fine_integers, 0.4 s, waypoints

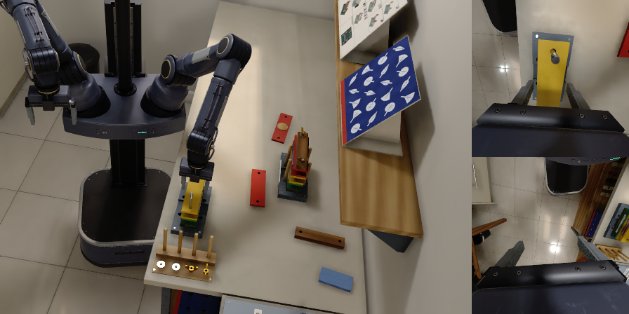R 392 -213 382, 0 0 -100, 0 100 0, 110. L 472 232 131, 0 0 -100, 26 96 0, 67. Base. Camera 1623 23 1535, -66 19 -72, 15 98 13
39164,-21266,38151,0,-31394,-2,11000,47191,23245,13056,4184,31123,6,6704,0,0,0

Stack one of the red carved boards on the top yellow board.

39132,-21268,38163,1,-31393,-2,11000,43196,27216,21832,4385,31078,7,7204,-3,0,0
